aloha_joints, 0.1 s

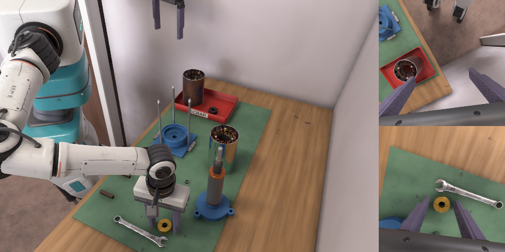R joints 106 99 -126 101 -97 71 124, 303 -555 31, 0 -1 -100, -86 51 0, 58. L joints 127 27 -114 92 -57 85 -94, 463 124 302, 0 0 -100, -50 87 0, 125. Torso joints 388. Base. Camera 251 -954 737, 21 73 -65, 97 -26 2
[2.219, 0.466, -1.993, 1.600, -1.001, 1.476, -1.638, 0.98, 1.853, 1.736, -2.204, 1.758, -1.694, 1.232, 2.167, 0.45, 0.388, 0.000, 0.000, 0.000]

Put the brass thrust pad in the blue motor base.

[2.219, 0.466, -1.993, 1.600, -1.001, 1.476, -1.638, 0.98, 1.837, 1.726, -2.223, 1.750, -1.694, 1.194, 2.170, 0.45, 0.388, 0.000, 0.000, 0.000]
